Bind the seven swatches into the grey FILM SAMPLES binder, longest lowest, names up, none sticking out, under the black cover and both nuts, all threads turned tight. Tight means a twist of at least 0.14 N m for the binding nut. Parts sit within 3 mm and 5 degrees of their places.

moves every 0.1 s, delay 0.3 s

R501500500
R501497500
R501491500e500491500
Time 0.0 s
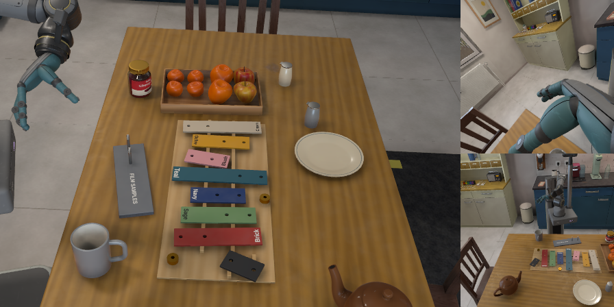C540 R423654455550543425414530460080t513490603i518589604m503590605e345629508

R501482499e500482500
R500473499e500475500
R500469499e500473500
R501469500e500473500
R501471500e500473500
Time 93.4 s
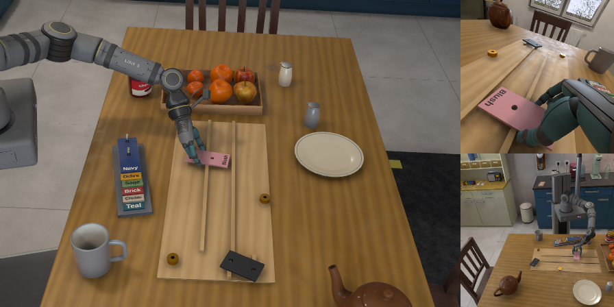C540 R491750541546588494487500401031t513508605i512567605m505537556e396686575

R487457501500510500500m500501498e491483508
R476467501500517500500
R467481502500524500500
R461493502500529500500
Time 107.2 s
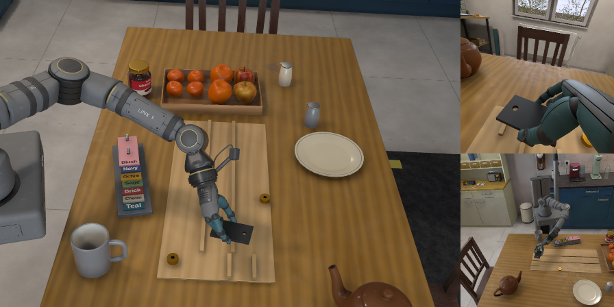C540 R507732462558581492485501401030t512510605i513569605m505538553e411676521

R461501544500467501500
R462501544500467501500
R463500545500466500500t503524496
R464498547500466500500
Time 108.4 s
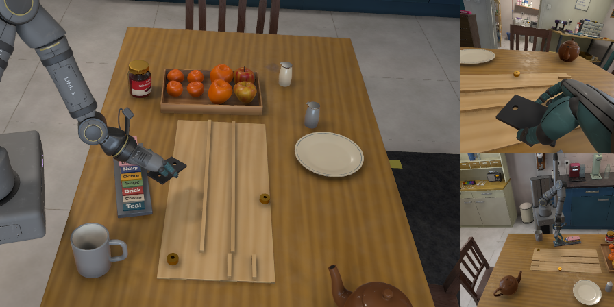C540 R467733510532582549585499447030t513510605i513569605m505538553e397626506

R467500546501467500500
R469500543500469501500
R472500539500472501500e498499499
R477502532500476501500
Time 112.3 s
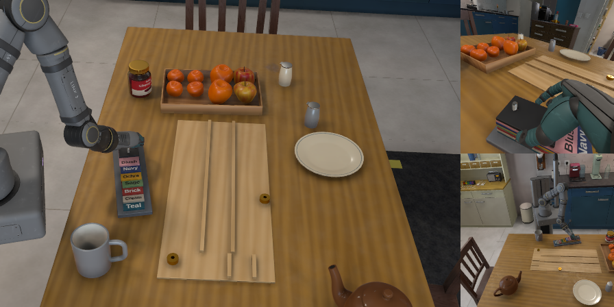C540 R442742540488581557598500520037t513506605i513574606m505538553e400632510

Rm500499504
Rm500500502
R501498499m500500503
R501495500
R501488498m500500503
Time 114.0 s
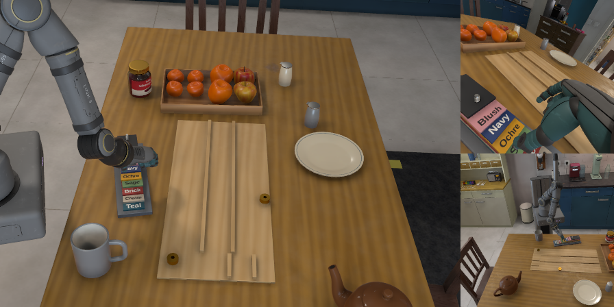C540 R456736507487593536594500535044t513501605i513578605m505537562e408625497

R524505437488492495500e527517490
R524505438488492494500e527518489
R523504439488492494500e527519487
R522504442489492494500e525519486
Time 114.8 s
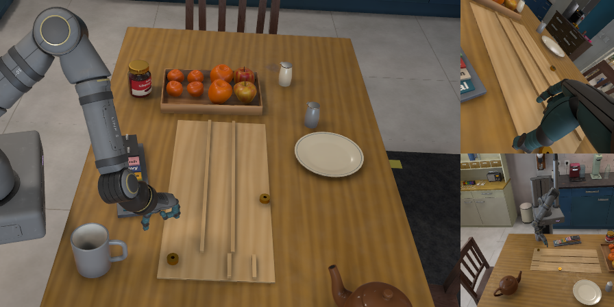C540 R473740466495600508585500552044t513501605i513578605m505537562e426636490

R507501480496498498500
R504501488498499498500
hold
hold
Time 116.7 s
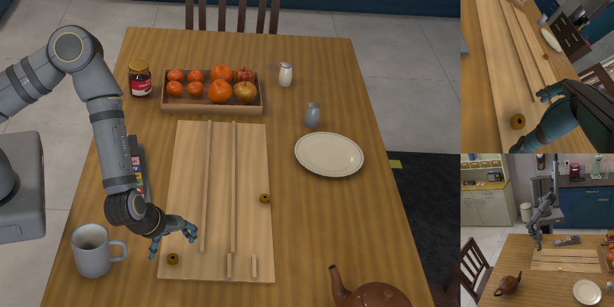C540 R478741453500600500582500557080t512490603i520586605m505588605e431640485

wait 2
Rt500509501i500498500m500496500
Rt500514501i500492500m500490500
Rt500515501i500491500m500488500
Rt500512500i500494499m500488500
Rt500512500i500493499m500488500
Rt500506500i500491499m500488500
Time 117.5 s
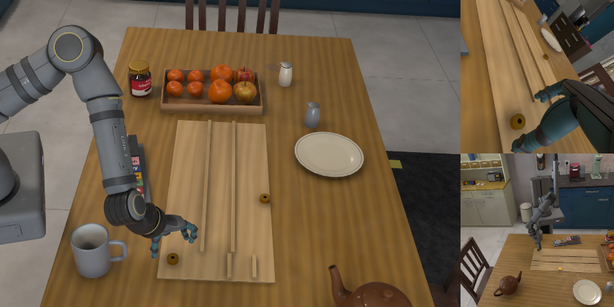C540 R478741453500600500582500557064t513502605i520577606m505581605e431640485

Rt500506500i500490500m500495500
Ri500495500m500495500
Rt500501500i500499500m500499500
Rt501508499i500497499m500495499
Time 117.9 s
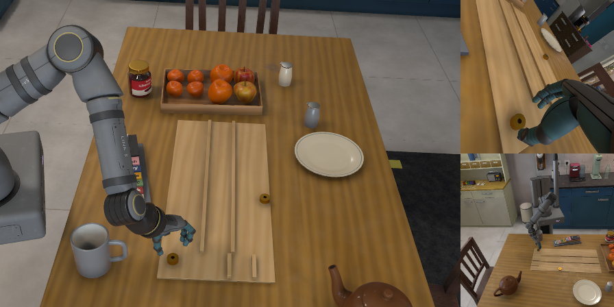C540 R478741453500600500582500557043t513512605i520568605m505568605e431640485

Rt500501500i500499500m500499500
Rt500508499i500495500m500495499
Rt500497500i500500501m500500501
Rt500497500
Ri500502500m500502500
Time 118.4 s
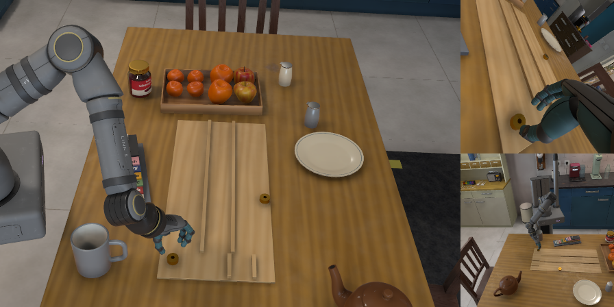C540 R478741453500600500582500557032t513518604i520563605m505563605e431640485

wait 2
R501502500
R501504500
R501506500
R500507500
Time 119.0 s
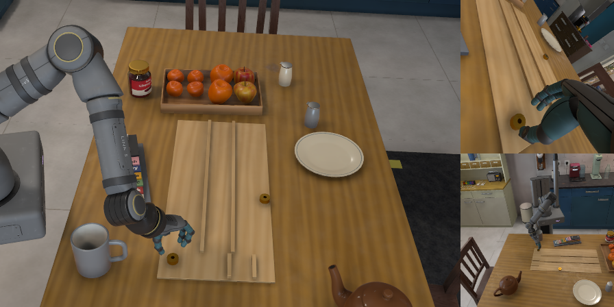C540 R478741453500600500582500557038t513514604i520565605m505565605e431641485

R500507500
R500508500
R500508499499500501500
R500508499
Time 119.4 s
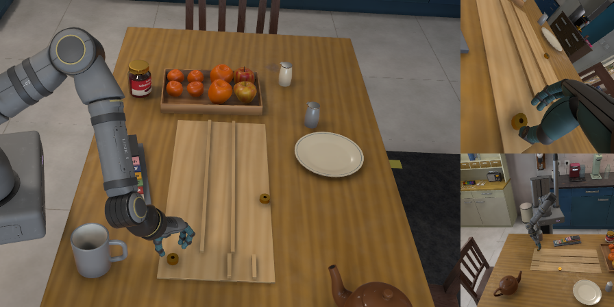C540 R478743453500600500582500557038t513514604i520565605m505565605e432642485

R500509500
R500510500
R500511500
R500510500
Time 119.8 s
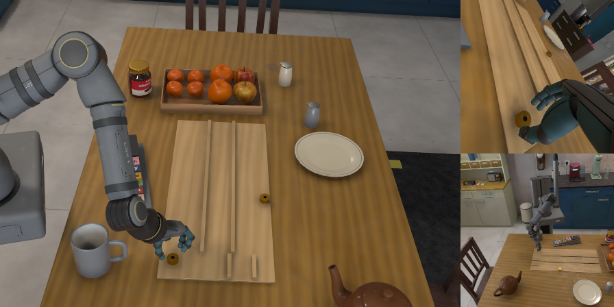C540 R478746453500600499582501557038t513514604i520565605m505565605e433644485

R500510499
R500509499
hold
hold
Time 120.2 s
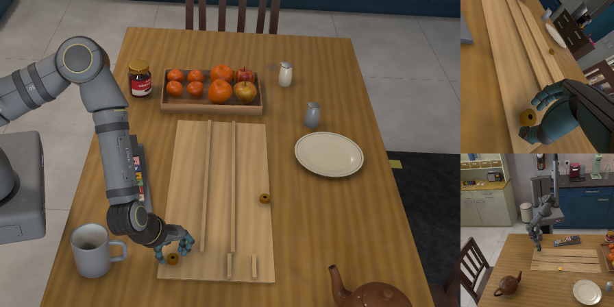C540 R478750453499600499582501557038t513514604i520565605m505565605e435646485

hold
R501500500
hold
Rt500502500i500498500m500499500
Rt500505500i500495500m500496500
Ri500495500
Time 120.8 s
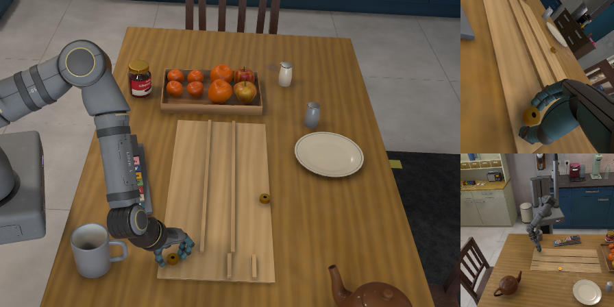C540 R478751453500600499582501557038t513514604i520565605m505565605e435647484

Rt500504500i500495500m500496500
Rt500504500i500495500m500496500
Ri500495500m500496500
Rt500503500i500495500m500496500
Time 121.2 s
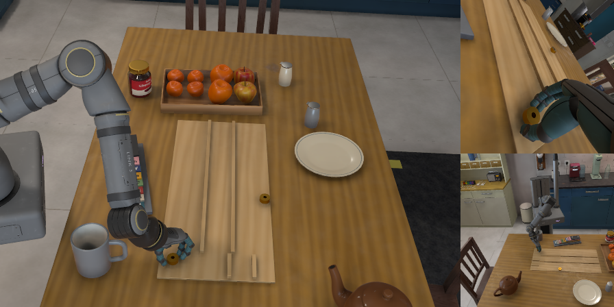C540 R478751453499600499582501557029t513519604i520560605m505561605e435647484

Rt500499500i500499500m500496500
Rm500496500
Rm500496500
Rt500502500i500498500m501500500
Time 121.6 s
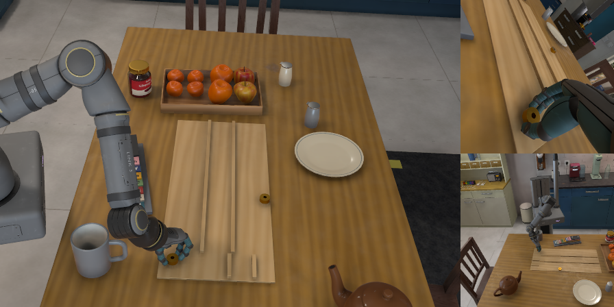C540 R478751453500600499582501557023t513520604i520556606m505557605e435647484

Rt500507499i500496499m500499499
Rt500508499i500496499
Rm500498499
Rt501508498i499496499m500497499
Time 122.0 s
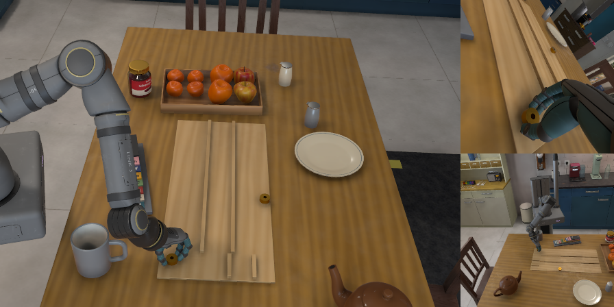C540 R478751453500600499582501557023t513520604i520555606m506555605e435647484

Rt501509498i499495499m500496499
hold
Rt501510498i499493498m500495499
R500499500
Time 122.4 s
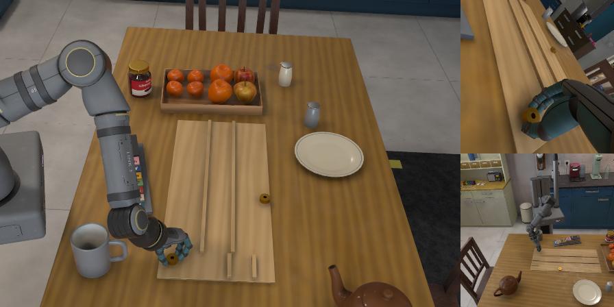C540 R478751453499600499582501557021t513521604i520555606m505555605e435647484

R500496500
R500491500
R500479500
R499468502500499500500e487479506
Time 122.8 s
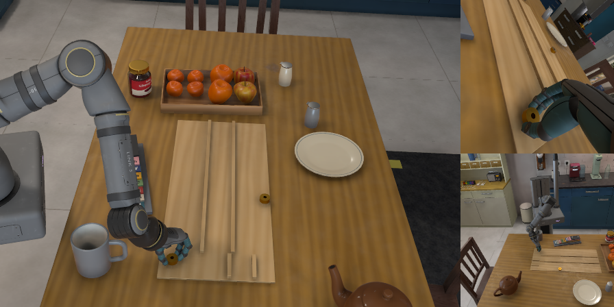C540 R478751453499600499582501557020t512521604i520554605m506554605e435647484

R496465511500494500500
R491468522500488500500
R486477537500480500500t502512497m499495498
R482486548501475500500t502513497i499493498
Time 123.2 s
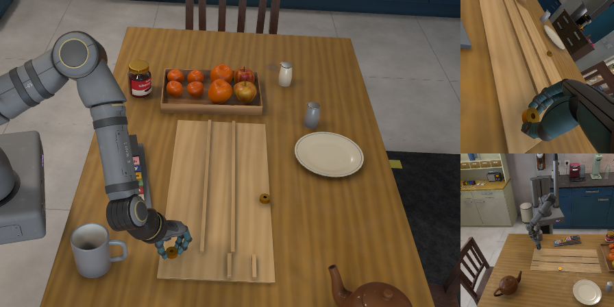C540 R478742454500600499581501558020t512521604i520554605m506554605e432641486

R479493558501470500500t502514496i499492498m499494497e480489520
R477496563501467500500e479491522
R475496567500464500500m500495498e478492523
R474496569500464500500e477492522
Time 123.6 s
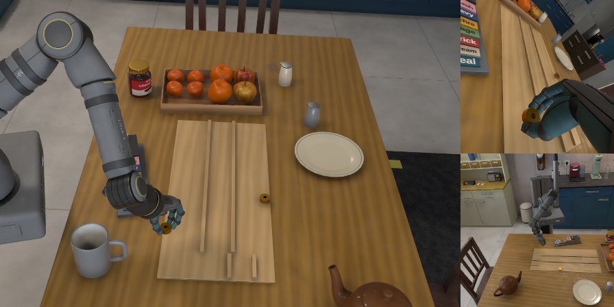C540 R472737468500600499564500577020t513521604i520554605m505554605e425635491

R474496569500464500500e476493521
R474496569500464501500
R475496569501463501500
R475496569501463501500
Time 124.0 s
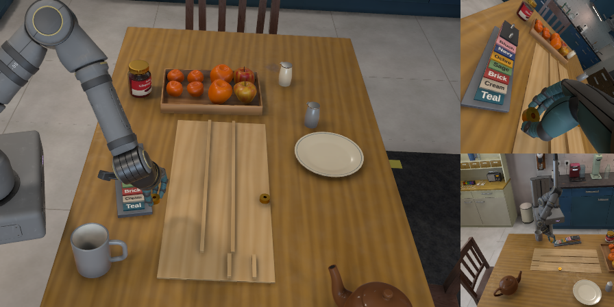C540 R463735491501600499528501596019t514522604i520554606m505554605e417632498

R475496569501464500500
R474496568501464500500e481505520
R475496566500465500500
R476496562500467500500
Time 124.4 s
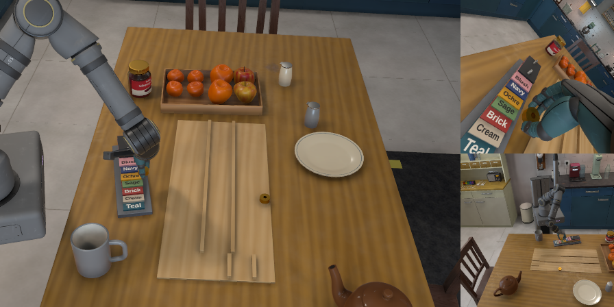C540 R455734514500600500486501599019t514522604i520554606m505554605e410631504

R480496555500471500500
R482497548501475500500
R485499539501479500500
R488500531501483501500t500513497
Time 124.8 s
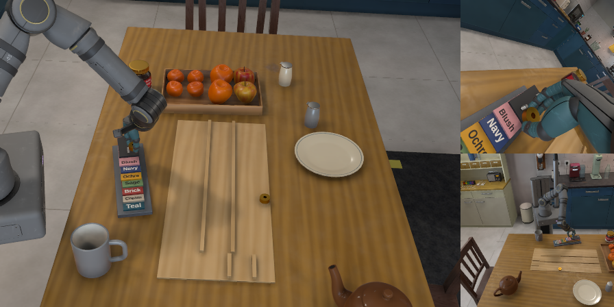C540 R446733535501600499449501586019t514522604i520554606m505554605e404634510

R492504521500489501500
R496506513500493500500
R498506506
hold
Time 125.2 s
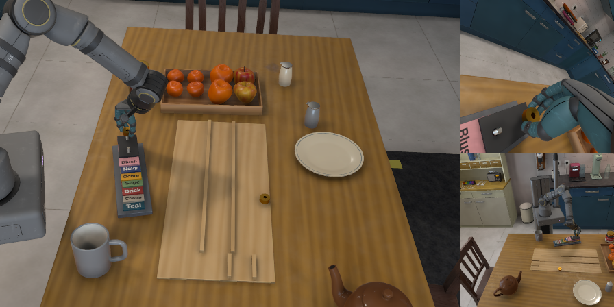C540 R441733546500600500432500573020t513522604i520554606m505554605e403637514

R500501500501500500500
hold
hold
hold
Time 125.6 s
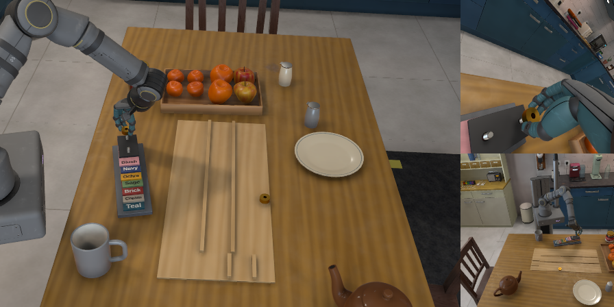C540 R441735548501600500430500571020t513522604i520554605m505554605e403639514

R501499499
R502499499
R502500499
R501502499
R501503499
R501503500
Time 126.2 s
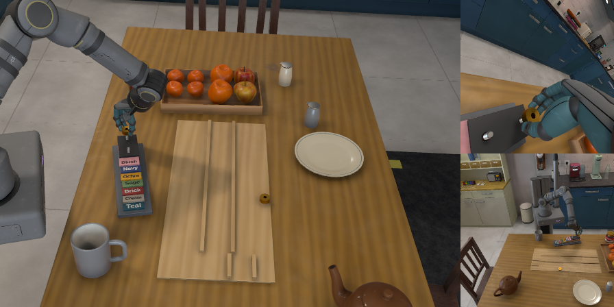C540 R441735548500600500430500571020t513522604i520554605m505554605e403639514

R501502500
R500501500
hold
R499500499
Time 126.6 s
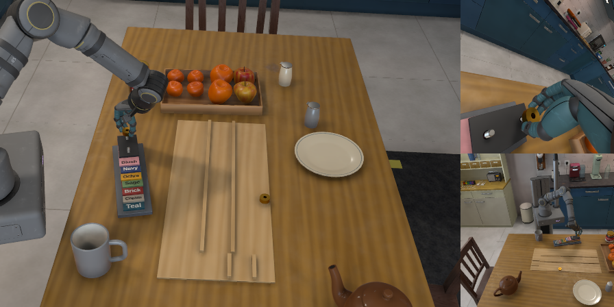C540 R441736548500600500430500571020t513522604i520554605m505554605e404640515

R499501498
hold
R501501498
hold
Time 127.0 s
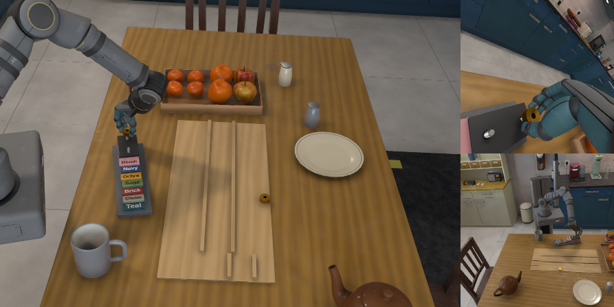C540 R441736548500600500430500571020t513522604i520554605m505554605e404640515

R502500499
R502500500
R501501500
R500502499
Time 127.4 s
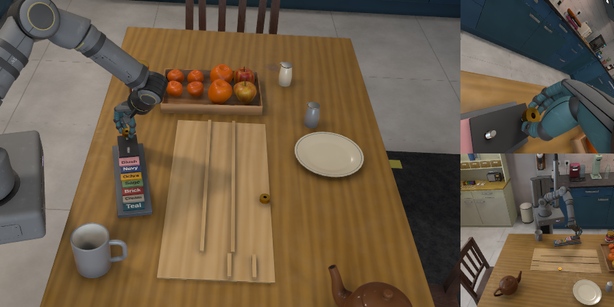C540 R441737548500600500430500571019t513522604i520554606m505554605e404640515

hold
R500501499
hold
hold
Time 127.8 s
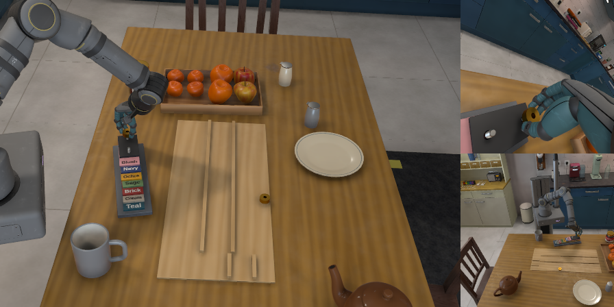C540 R441737548500600500430500571020t513522604i520554606m505554605e404640515

R500502499
R500504499
hold
hold
hold
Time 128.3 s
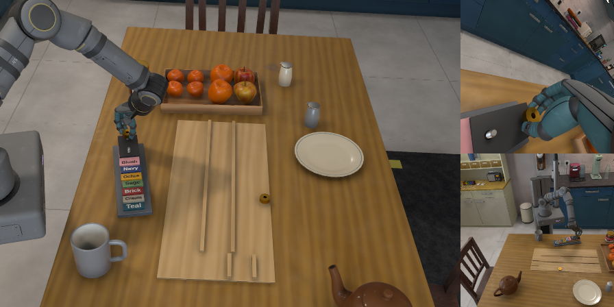C540 R441738548500600500430500571020t513522604i520554606m505554605e404641515

R501501499500516500500t500515496i498490497m501494498
R501501499500534500500t501518494i498489496m500493497e487486497
R501500499500551500500m500492497
R501500499500561500500
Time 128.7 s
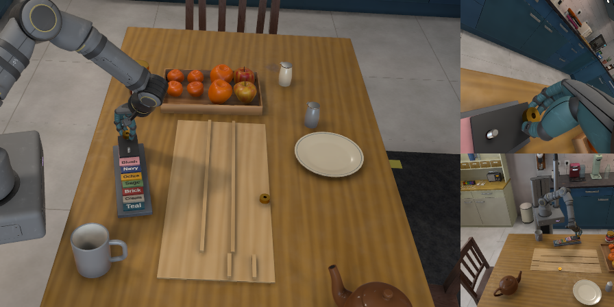C540 R441739548500600500430500572019t513522604i520554606m505554605e404640515

R501500499500566500500i498490497
R501500498500568500500e468476492
R501500497499569500500
R500500497499569500500e458490502
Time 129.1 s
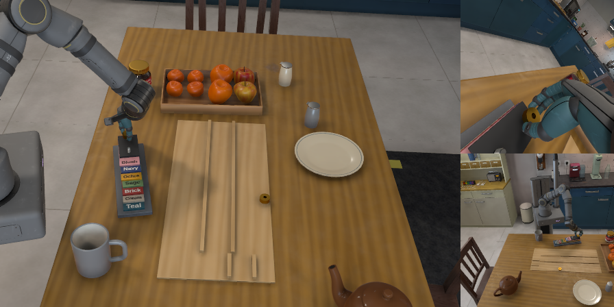C540 R441739549501600500480500598019t512521604i520553605m505554605e397632512

R500501497499569501500
R499501496500569500500
R499501497500569500500
R499500498500568500500
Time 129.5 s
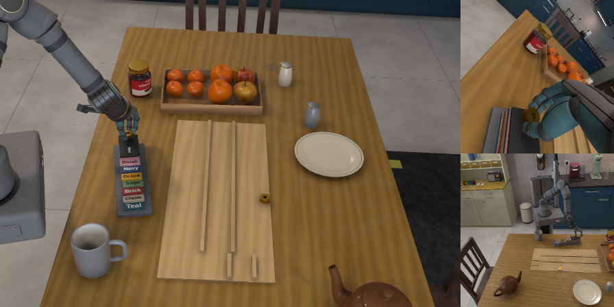C540 R442739548501600499555500583019t512522604i520554605m505554605e385628512

R499500499500568500500e464531519
R499500500500568499500
R499500500500569499500
R499501501499569499500
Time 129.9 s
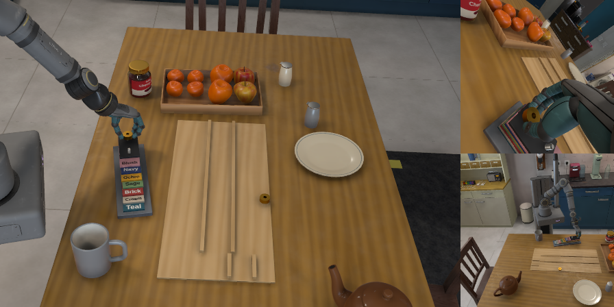C540 R442739547499600499598501519019t512522604i520554605m505554605e369634517

R499501501499568499500
R499501501499568500500t503518494
R500500501500568500500
R500501501500568500500
